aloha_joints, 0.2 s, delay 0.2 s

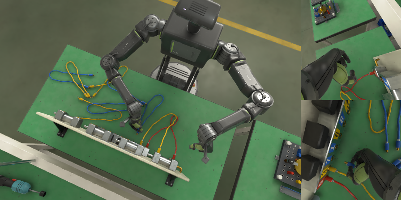R joints 76 30 -81 87 -112 72 -17, 593 -61 902, 39 71 -59, 1 -65 -76, 0, tips 19 39 105, 19 61 107, 6 45 63, -10 43 56, -22 42 51. L joints 114 39 -102 82 -90 97 -35, 572 249 1085, 31 -38 -87, 12 -89 43, 15, tips 17 -26 107, 17 -68 108, 7 -44 74, -10 -40 66, -21 -39 59. Torso joints 400. Base. Camera 653 32 2110, -22 -9 -97, -39 92 0
[1.991, 0.686, -1.774, 1.431, -1.563, 1.699, -0.611, 0.15, 0.017, -0.026, 0.107, 0.017, -0.068, 0.108, 0.007, -0.044, 0.074, -0.010, -0.040, 0.066, -0.021, -0.039, 0.059, 1.329, 0.517, -1.415, 1.510, -1.961, 1.257, -0.299, 0.00, 0.019, 0.039, 0.105, 0.019, 0.061, 0.107, 0.006, 0.045, 0.063, -0.010, 0.043, 0.056, -0.022, 0.042, 0.051, 0.400, 0.000, 0.000, 0.000]

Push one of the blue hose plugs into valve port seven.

[1.991, 0.685, -1.774, 1.430, -1.563, 1.699, -0.612, 0.16, 0.017, -0.026, 0.107, 0.017, -0.068, 0.108, 0.007, -0.044, 0.073, -0.010, -0.040, 0.066, -0.021, -0.039, 0.060, 1.333, 0.487, -1.407, 1.428, -1.925, 1.248, -0.368, 0.00, 0.021, 0.060, 0.091, 0.022, 0.041, 0.093, 0.006, 0.045, 0.063, -0.010, 0.042, 0.056, -0.021, 0.041, 0.051, 0.400, 0.000, 0.000, 0.000]
